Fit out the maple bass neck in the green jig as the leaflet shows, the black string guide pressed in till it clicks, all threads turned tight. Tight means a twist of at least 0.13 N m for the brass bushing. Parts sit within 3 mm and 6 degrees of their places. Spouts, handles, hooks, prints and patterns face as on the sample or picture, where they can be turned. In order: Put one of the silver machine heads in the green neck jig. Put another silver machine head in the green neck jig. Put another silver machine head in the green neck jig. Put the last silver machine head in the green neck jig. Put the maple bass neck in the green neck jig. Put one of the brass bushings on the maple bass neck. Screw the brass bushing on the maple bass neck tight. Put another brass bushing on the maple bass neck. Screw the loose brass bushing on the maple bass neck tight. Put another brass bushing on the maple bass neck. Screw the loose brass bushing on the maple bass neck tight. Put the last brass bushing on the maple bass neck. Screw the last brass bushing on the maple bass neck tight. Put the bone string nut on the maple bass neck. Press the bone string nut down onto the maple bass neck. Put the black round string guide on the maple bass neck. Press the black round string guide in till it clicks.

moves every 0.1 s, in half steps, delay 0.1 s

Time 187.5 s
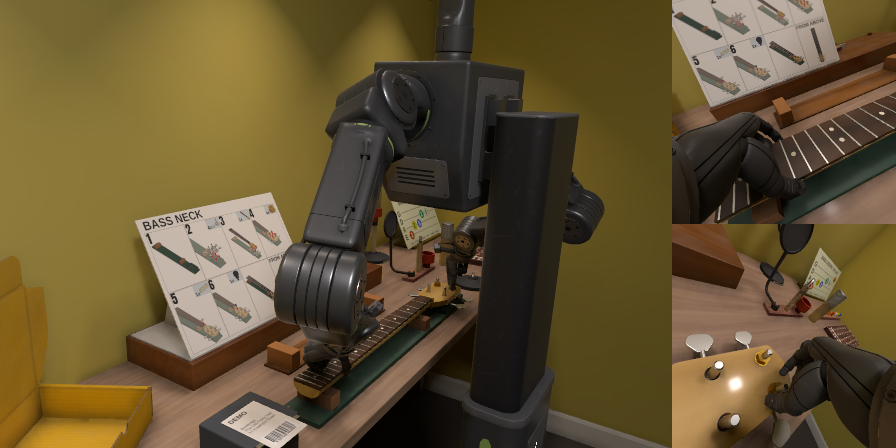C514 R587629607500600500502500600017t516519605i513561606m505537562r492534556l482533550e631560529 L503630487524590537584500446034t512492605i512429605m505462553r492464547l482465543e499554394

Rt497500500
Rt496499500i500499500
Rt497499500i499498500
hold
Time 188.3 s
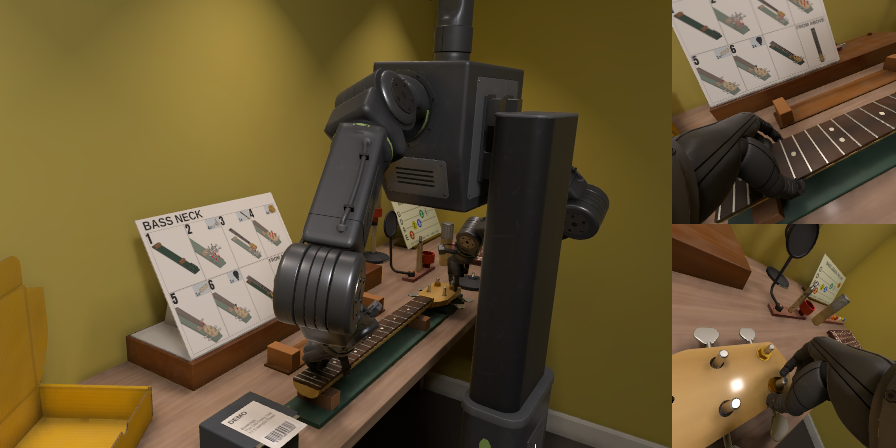C514 R587629606500600500491500600016t513520605i512559606m505537562r492534556l482533550e634558529 L503630487524590537584500446034t512492605i512429605m505462553r492464547l482465543e499554394

R501502498499422502500i501500500
R501502498499446502500
R500502498
hold
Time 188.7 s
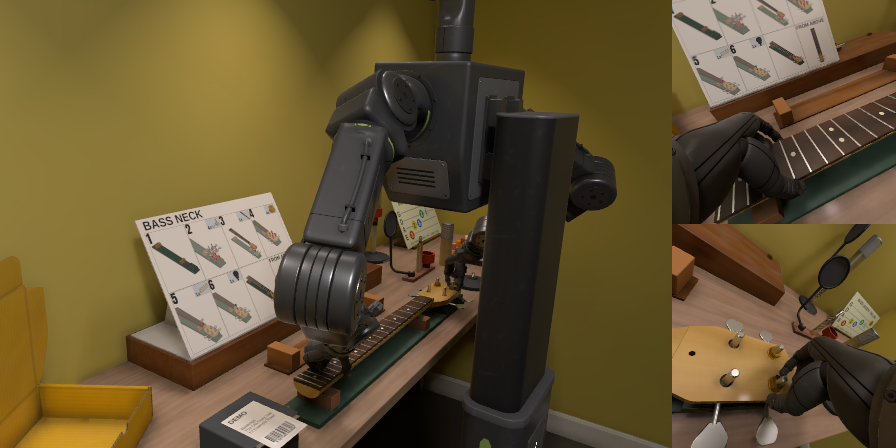C514 R587629606500600500457500590016t513520605i513560606m505537562r492534556l482533550e644544543 L503630487524590537584500446034t512492604i512429605m505462553r492464547l482465543e499554394

Rt500506500i500494500
hold
Ri500493500
Rt500505500i501492500
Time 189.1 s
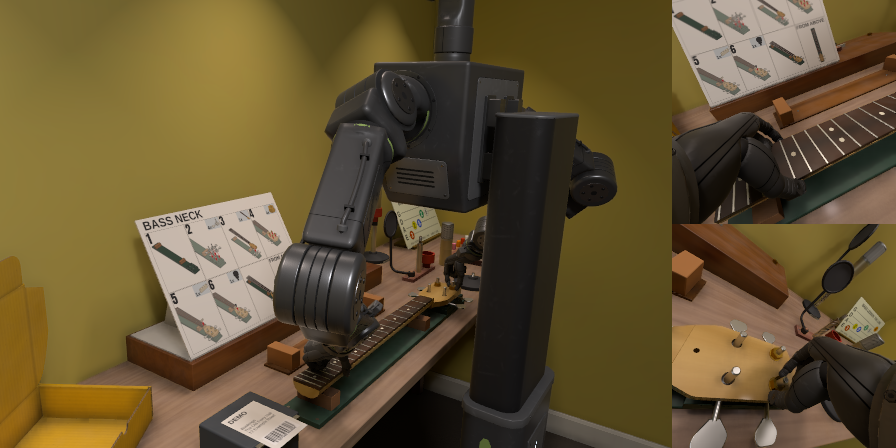C514 R587629606499600500452500588010t513524605i513557606m505537562r492534556l482533550e645542545 L503630487524590537584500446034t512492604i512429605m505462553r492464547l482465543e499554394

Rt500505500i501492500
Rt500501500i501490499
Rt500500499i502488498
Rt500504499i501492498
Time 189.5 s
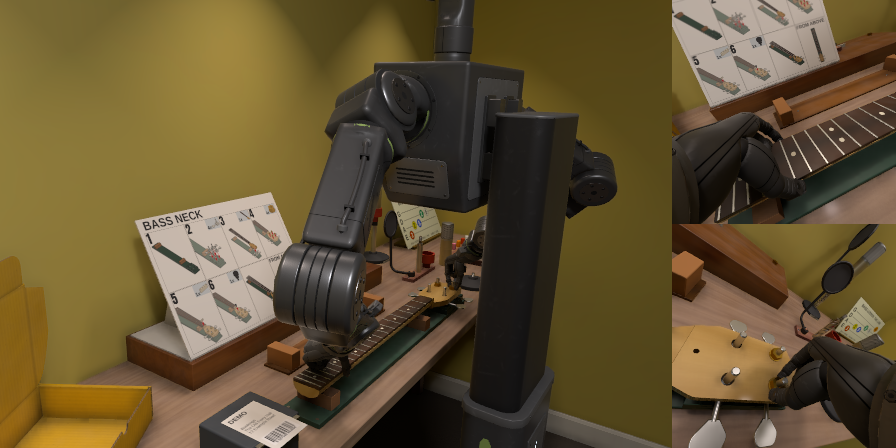C514 R587629606499600500452500588006t513526605i513553607m505537562r492534556l482533550e645542545 L503630487524590537584500446034t512492604i512429605m505462553r492464547l482465543e499554394

Rt501515496i503484495m500500499r500500498
Rt502524491i504475489m500500497l501500498
Rt503530487i506470485r500500497
Rt503528487m500500497
Rm500500497r500500498l501500498
Rt505527488r500500498
